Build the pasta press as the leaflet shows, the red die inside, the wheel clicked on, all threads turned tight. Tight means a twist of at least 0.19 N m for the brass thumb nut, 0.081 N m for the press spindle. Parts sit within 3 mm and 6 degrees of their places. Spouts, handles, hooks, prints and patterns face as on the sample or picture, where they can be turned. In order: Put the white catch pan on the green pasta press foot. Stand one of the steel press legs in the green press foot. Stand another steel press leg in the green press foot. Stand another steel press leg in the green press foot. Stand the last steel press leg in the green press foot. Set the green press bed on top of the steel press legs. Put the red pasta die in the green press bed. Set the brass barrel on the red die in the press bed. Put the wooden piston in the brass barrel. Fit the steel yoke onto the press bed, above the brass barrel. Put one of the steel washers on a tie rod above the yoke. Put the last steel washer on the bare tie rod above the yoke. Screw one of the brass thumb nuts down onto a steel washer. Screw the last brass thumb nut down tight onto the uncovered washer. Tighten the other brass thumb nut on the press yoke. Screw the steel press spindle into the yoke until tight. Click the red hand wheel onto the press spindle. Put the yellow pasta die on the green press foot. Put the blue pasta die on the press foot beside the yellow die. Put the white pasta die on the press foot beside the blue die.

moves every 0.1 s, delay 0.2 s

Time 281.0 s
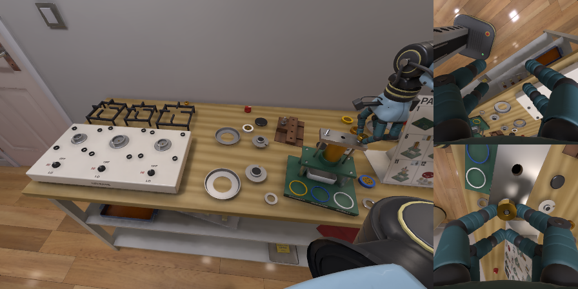C546 R613595349509600499508500600018t518484630i519519631m481505626r481494626e618546274 L419561258500600500426500568049t519533631i519467631m481467631r481533631e380539201 E471546

R497499491500555500500t500514495i500478491m500492497r500507497e500501501
R495499490500566500500t500513495m500493497e500501501
R494499490501569500500e500500501
R492499491501569500500i500479492m500494497r500506497e500499500
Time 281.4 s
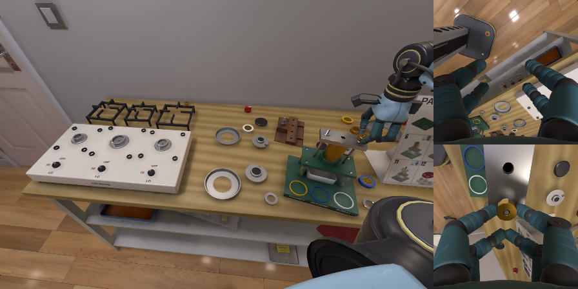C546 R613596348508600496548500588019t518484630i519519631m481505626r481494626e618547274 L419561258500600500427500568049t519533631i519467631m481467631r481533631e380539200 E471546

R491499493501569500500t501512495i500480492e500500500
R490499495500569501500m500495497r500505497e500501500
R490499497500570501500t500511496i500481493r500505498
R490499499500570500500i500480492
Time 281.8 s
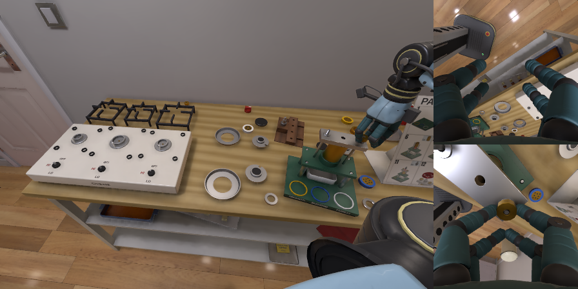C546 R610596345503600492597499525019t519484630i519519631m481505626r481493627e618546274 L419561257500600500426500568049t519533631i519467631m481467631r481533631e380539200 E471546

R490499501500570500500t500513495i500479491m500494497r500506497
R491499503500569500500e500500500
R492499505501569500500e500500501
R494499507501569500500e500500501
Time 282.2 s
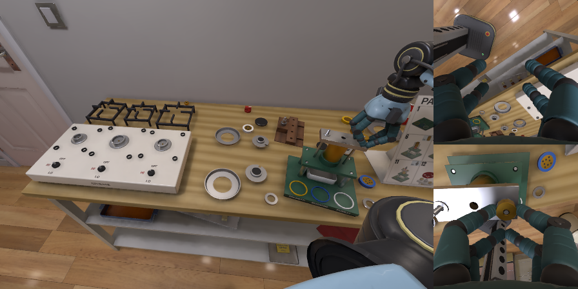C546 R606596346496600493583500445019t519483630i519519631m481505626r481493627e618546274 L419561257500600500426500568049t519533631i519467631m481467631r481533631e380539200 E471546

R495499508501570500500m500493497r500507497e500499500
R497499508500570501500e500499500
R499499508500570501500e500499499
R501499508501569500500e500498499
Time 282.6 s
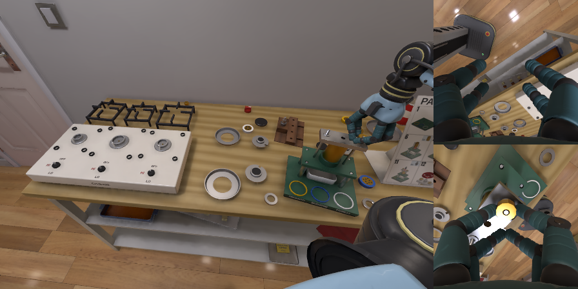C546 R604596349492600499516500401019t519483630i519518631m481505626r481493627e618546274 L419561257500600500426500568049t519533631i519467631m481467631r481533631e380539200 E471546

R503499508501569500500e500498499
R505499507501569500500e500498499
R507499506500570500500
R508499504500570500500
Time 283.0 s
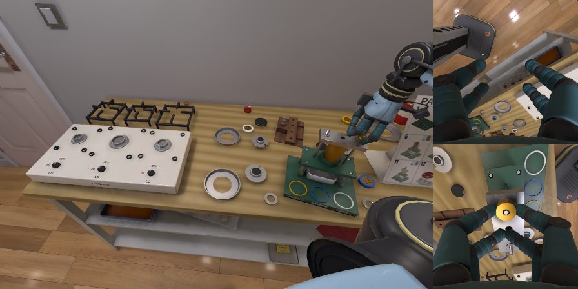C546 R605596352494600505438500421019t519483630i519518630m481505626r481493627e618545273 L418561257500600500427500568049t519533631i519467631m481467631r481533631e380539200 E471546

R508499502500570500500
R509499499501569500500
R509499497501569500500e500498498
R509498495501569500500
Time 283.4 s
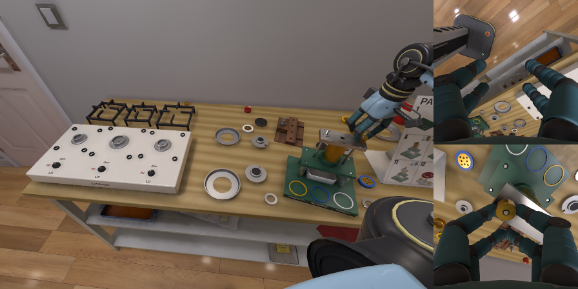C546 R608596354499600508400500493019t519483630i519518630m481505626r481493627e617543274 L418562257500600500426500568049t519533631i519467631m481467631r481533631e379539200 E471546

R508499493500570500500t500507498i501490497m500497499r500503499
R507499492500570500500t501500500i500499500m500501500r500500499
R504499492500558500500t500498500i500502500m500502500r500498500
R502499494500535500500t500496500i500504500m500504500r500496500
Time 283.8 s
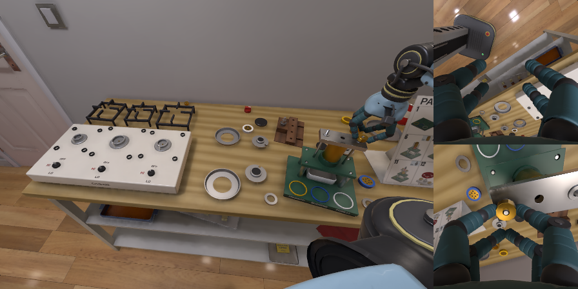C546 R612596353506600506427500569020t519483631i519519631m481506627r481493627e617542273 L418561257500600500426500568049t519533631i519467631m481467631r481533631e379539200 E471546

Rt500494500i500506500m500510502r500491502
Rm500513503r500489503
R500499499t500498500i500501500m500512503r500489503
Rm500509502r500492502
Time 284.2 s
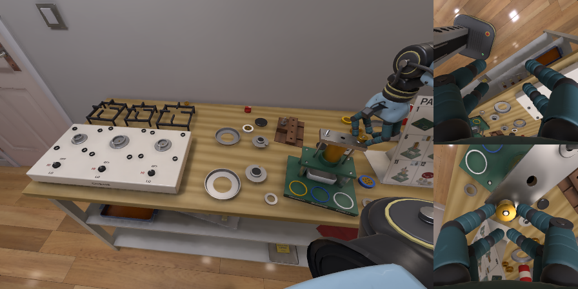C546 R613596352508600503461500592030t519477631i519524631m481512628r481487628e617541274 L419561258500600500427500568049t519533631i519467631m481467631r481533631e380539200 E471546

Ri500499500
Rm500503501r500497501
R500500498r500498501
hold
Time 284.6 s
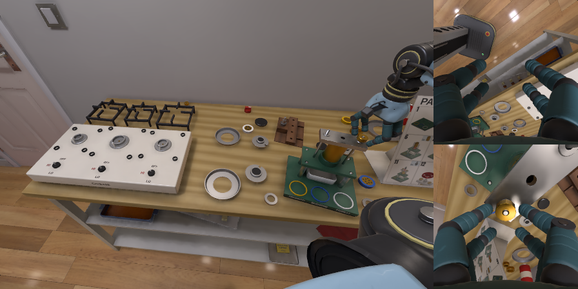C546 R613596352508600503461500592032t519476631i519524631m481523631r481477631e617541274 L419561258500600500426500568049t519533631i519467631m481467631r481533631e380539200 E471546

hold
R500499499
Re501505500
hold
R500497499
R501487499
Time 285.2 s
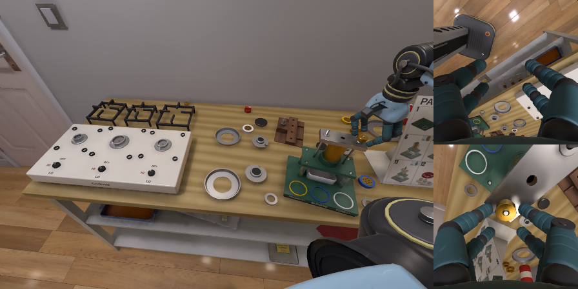C546 R613596352508600503461500592032t519476631i519524631m481524631r481476631e618542274 L419562258500600500426500568049t519533631i519467631m481467631r481533631e380539200 E471546

R505477501t500498500i500502500m500502500r500498500
R518476508500498500500
R532482516500495500500
R542492522500492500500
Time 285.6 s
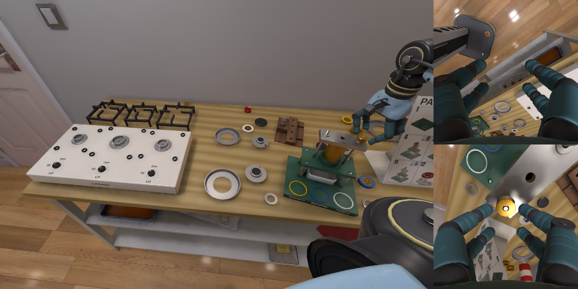C546 R614592352508600503461500592033t519475631i519525631m481524631r481476631e617542275 L419562258500600500426500568049t519533631i519467631m481467631r481533631e380539200 E471546

R544499522501492499500
R532502515
hold
R505499501
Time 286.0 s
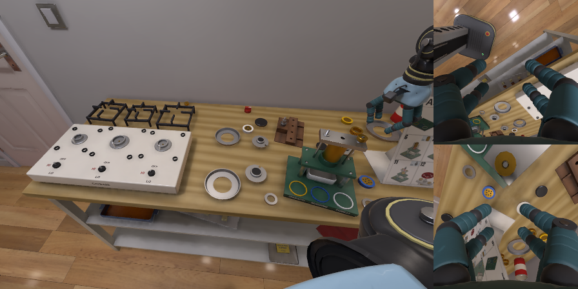C546 R627589359507600504453500588035t519474631i519526631m481525631r481474631e616544282 L418562257500600500426500568049t519533631i519467631m481467631r481533631e380539200 E471546

hold
hold
R500500499500500500500 B501500501
R500500499 B507502511
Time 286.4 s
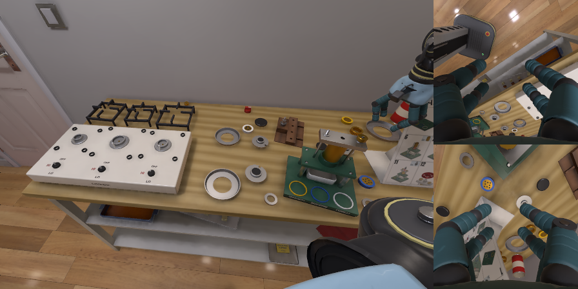C546 R630589360508600504452500588035t519474631i519526631m481525631r481474631e616544283 L419562257500600500426500568049t519533631i519467631m481467631r481533631e380540200 E471546

B519505528
B531510546
B538513557
B540513560
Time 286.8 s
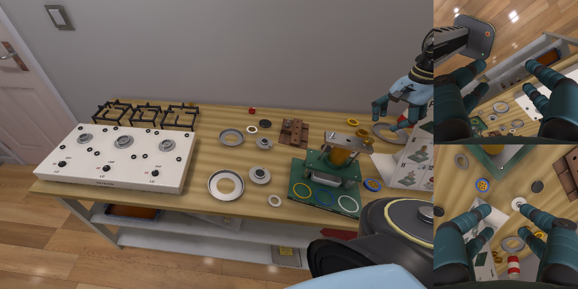C546 R629590361507600505452499588035t519474631i519526631m481525631r481474631e611544288 L418561258499600501426499568049t519533631i519467631m481467631r481533631e376540201 E471546

B537512555
B529509542
B516505523
B508501513
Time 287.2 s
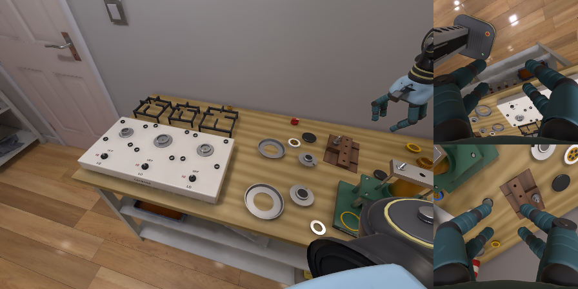C546 R630589360508600504452501588035t519474631i519526631m481525631r481474631e615544283 L419562257500600500426501568049t519533631i519467631m481467631r481533631e380539198 E471546

B513500520
B526501538
B538503553
B543504560
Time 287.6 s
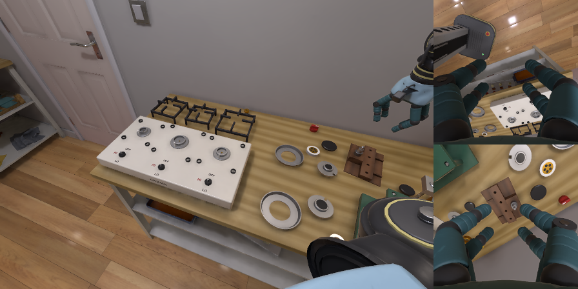C546 R630589361507600505452499588035t519474631i519526631m481525631r481474631e612544289 L418561258499600501426499568049t519533631i519467631m481467631r481533631e377540202 E471546

B541503558
B533502547
B521501529
B510500514
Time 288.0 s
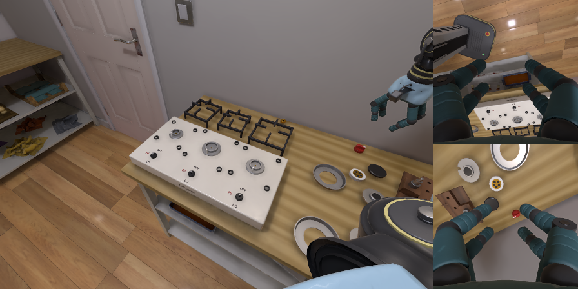C546 R630590360508600503452501588035t519474631i519526631m481525631r481474631e615544283 L419562257501600499427501568049t519533631i519467631m481467631r481533631e381539197 E471546

B510498516
B521496532
B534494549
B542493559
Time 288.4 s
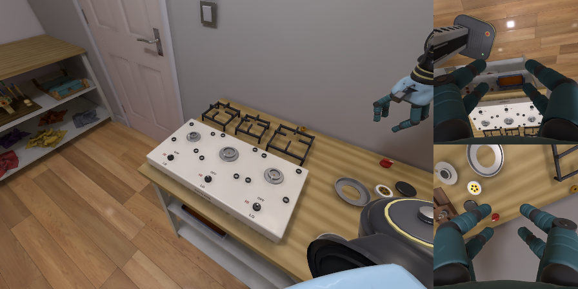C546 R630589361507600505452499588035t519474631i519526631m481525631r481474631e613544288 L419561257500600501426499568049t519533631i519467631m481467631r481533631e378540202 E471546

B543493560
B537494552
B526496537
B512498518
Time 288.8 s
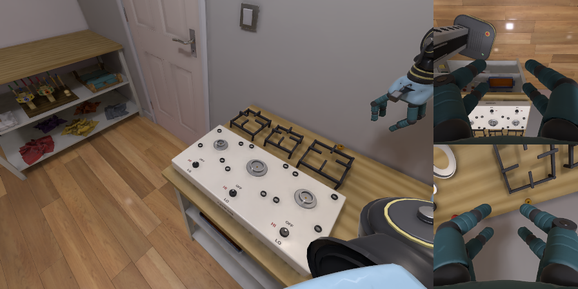C546 R630590360508600504452501588035t519474631i519526631m481525631r481474631e614544284 L418562257500600499427501568049t519533631i519467631m481467631r481533631e380539198 E471546

hold
hold
hold
hold
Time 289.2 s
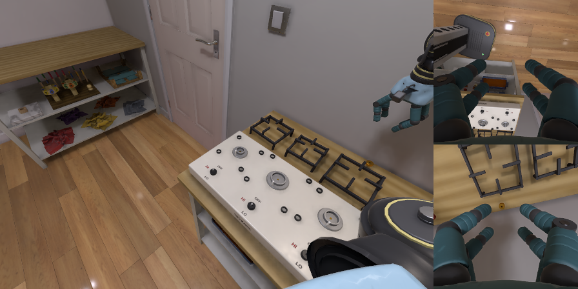C546 R631589360508600504452500588035t519474631i519526631m481525631r481474631e616544282 L419561257500600500426500568049t519533631i519467631m481467631r481533631e380539200 E471546

hold
hold
hold
hold
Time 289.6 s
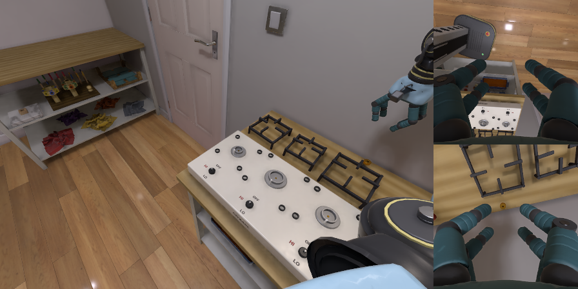C546 R630590360508600504452500588035t519474631i519526631m481525631r481474631e616544282 L419562257500600500427500568049t519533631i519467631m481467631r481533631e380539200 E471546

hold
hold
hold
R507511501500499500500
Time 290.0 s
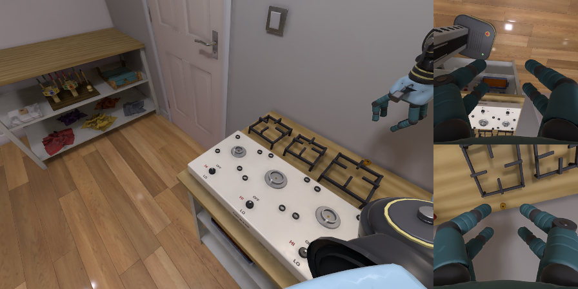C546 R630589361507600504452500588035t519474631i519526631m481525631r481474631e615544283 L419562257500600500426500568049t519533631i519467631m481467631r481533631e380540200 E471546

R515523503500497500500
R524536505501493499500
R529543508501491499500
R531548508501489498500
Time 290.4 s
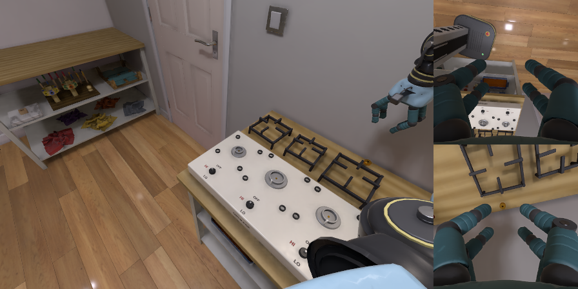C546 R633594362507600504450500587035t519474631i519526631m481525631r481474631e615545285 L419562257500600500426500568049t519533631i519467631m481467631r481533631e380539200 E471546

R531550509501489498500
R530550508501489498500
R527548507501490498500
R521542505501492498500
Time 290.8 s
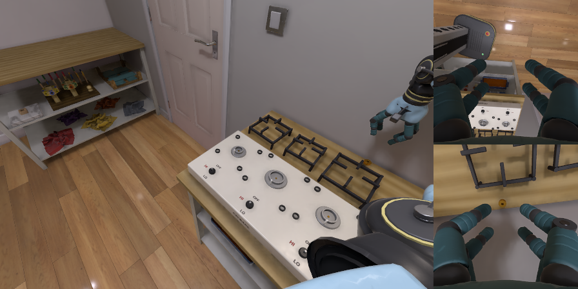C546 R643611365507600506440500580035t519474631i519526631m481525631r481474631e613550291 L418562257500600500427500568049t519533631i519467631m481467631r481533631e380540200 E471546

R514535503501494498500
R508522500501496499500
R503510499
hold
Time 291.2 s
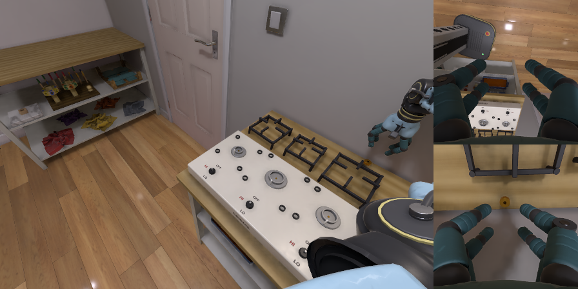C546 R650626367508599507433500574035t519474631i519526631m481525631r481474631e609555298 L418562257500600500426500568049t519533631i519467631m481467631r481533631e380540200 E471546

hold
hold
hold
R500504499e500506500 L500505499e500505500
R499512499e500514500 L500513498e500513500
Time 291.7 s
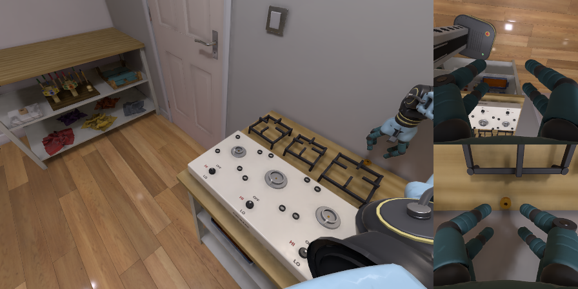C546 R651627367508599508432500573035t519474631i519526631m481525631r481474631e609555298 L419562257500600500426500568049t519533631i519467631m481467631r481533631e380540200 E471546

R499522499e500523500 L499523498e500523500
R499527499e500527501 L499529498e500528500
R500529499e499529501 L499530499e500529500
R500525499e500528500 L500526499e500527501
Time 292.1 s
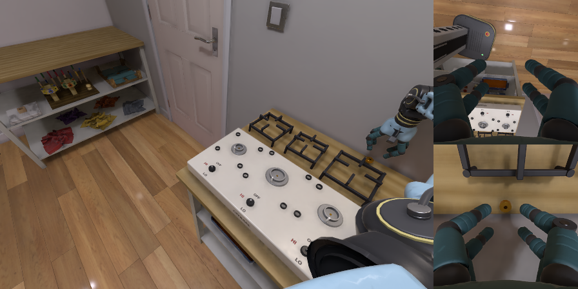C546 R651628367508599508432500573035t519474631i519526631m481525631r481474631e609555298 L418562257500600500426500568049t519533631i519467631m481467631r481533631e380540200 E471546

R500518498e501521499 L500518498e500520502
hold
hold
hold
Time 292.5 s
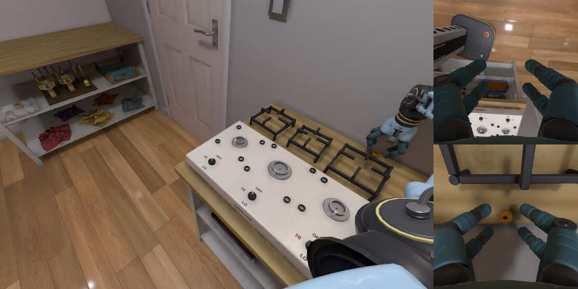C546 R651627367508599508432500573035t519474631i519526631m481525631r481474631e609555298 L419561257500600500427500568049t519533631i519467631m481467631r481533631e380539200 E471546

hold
hold
R500507499500498500500
R500514498500497500500
R499519498500497500500
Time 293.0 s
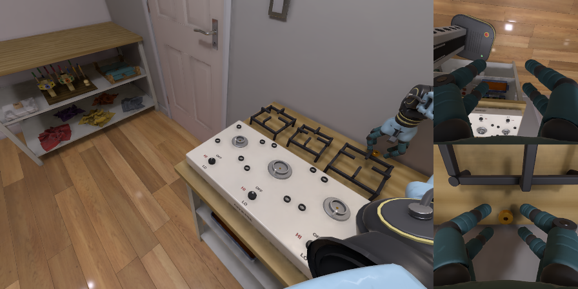C546 R651628367508599508432500573035t519474631i519526631m481525631r481474631e609555298 L419562257500600500426500568049t519533631i519467631m481467631r481533631e380539200 E471546

R499518498
R500515498
R500510498
R499506499
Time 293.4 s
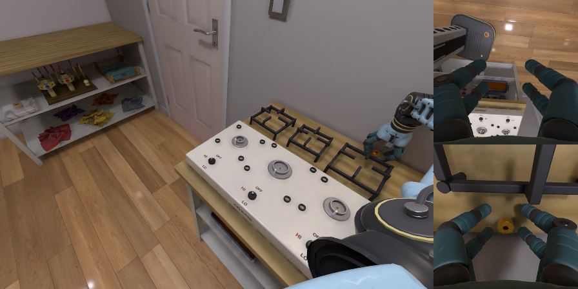C546 R651634366508599508430500571035t519474631i519526631m481525631r481474631e608558300 L419562257500600500426500568049t519533631i519467631m481467631r481533631e380539200 E471546

hold
hold
Rt500506500i500494500m500495500r500505500
Rt500510500i500490500
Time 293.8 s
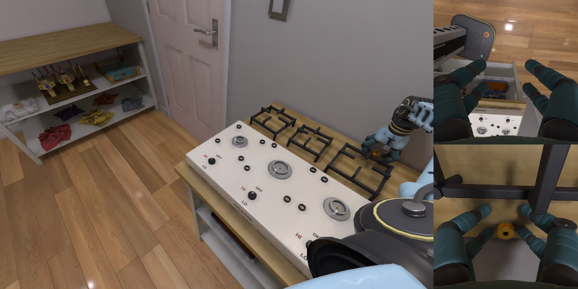C546 R651636367508599508430500571035t519474631i519526631m481525631r481474631e608558300 L419562257500600500426500568049t519533631i519467631m481467631r481533631e380540200 E471546

Rt500505500i500495500r500505500
Rt500505500i500495500m500495500r500505500
Ri500497500m500495500r500505500
Rt499500500i500499500m500499500r500501500
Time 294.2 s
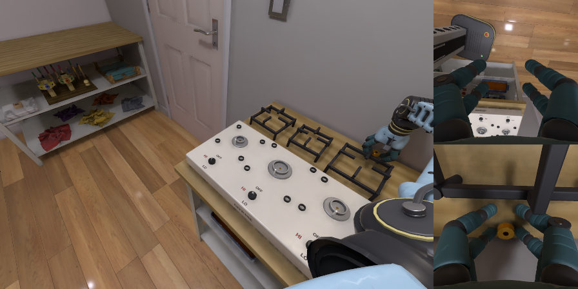C546 R651636367508599508430500571021t519482631i519519631m481521631r481479631e608558300 L419562257500600500426500568049t519533631i519467631m481467631r481533631e380539200 E471546

Rt500510496i500484493m500483493r500518493
Rt500519490i500470484m500469484r500532483
Rt500520490i500470483m500466482r500534481
Rt500509496i500486492m500471486r500529485
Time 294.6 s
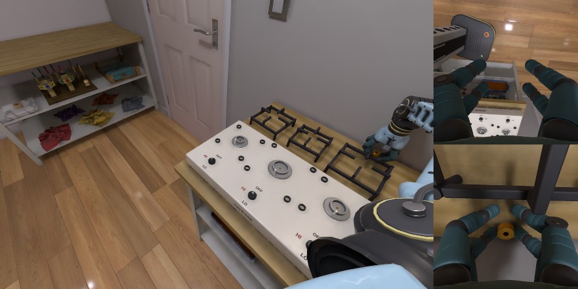C546 R651636367508599508430500571000t519492627i519505626m481518630r481482631e607558300 L419562257500600500426500568049t519533631i519467631m481467631r481533631e380539200 E471546

Rt500491505i500513506m500498501r500502501
hold
Rm500496501
Rt500497501m500495500r500505500
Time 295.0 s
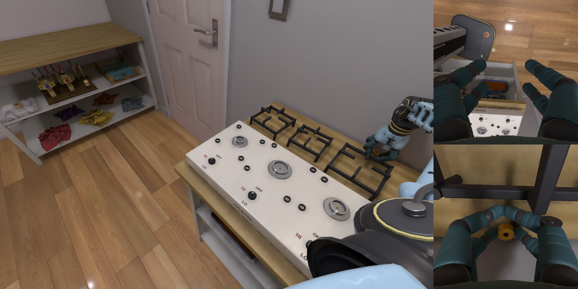C546 R651636367508599508430500571007t519487630i519510629m481519632r481481632e608558300 L419562257500600500427500568049t519533631i519467631m481467631r481533631e380540200 E471546

Rm500494499
Rr500506499
Rm500494498r500507498
R500498499m500493498r500508498 L500498499
R500493498r500508497e500493500 L500492499e500493500
R500484498m500492497r500509497e500484500 L500484499e500484500
